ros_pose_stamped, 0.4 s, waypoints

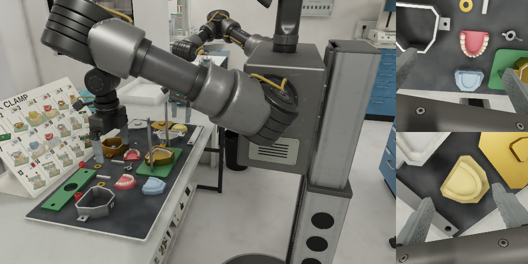R 453 -286 896, 4 7 -100, 89 -46 0, 75. L 498 180 974, 0 0 -100, -9 -100 0, 110. Base. Camera 46 827 1386, 26 -87 -43, -96 -28 0
right_pose: {position: {x: 0.4535, y: -0.2859, z: 0.8956}, orientation: {x: -0.853, y: -0.521, z: -0.035, w: 0.020}}
right_gripper: {position: 0.0750}
left_pose: {position: {x: 0.4979, y: 0.1796, z: 0.9740}, orientation: {x: 0.999, y: -0.044, z: -0.001, w: 0.002}}
left_gripper: {position: 0.1100}
base: {forward: 0.0000, left: 0.0000, turn_left: 0.000}

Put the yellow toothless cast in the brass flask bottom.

right_pose: {position: {x: 0.4531, y: -0.2858, z: 0.8961}, orientation: {x: -0.853, y: -0.521, z: -0.035, w: 0.020}}
left_pose: {position: {x: 0.4850, y: 0.2314, z: 0.9649}, orientation: {x: 1.000, y: 0.030, z: 0.001, w: -0.002}}
base: {forward: 0.0000, left: 0.0000, turn_left: -0.001}
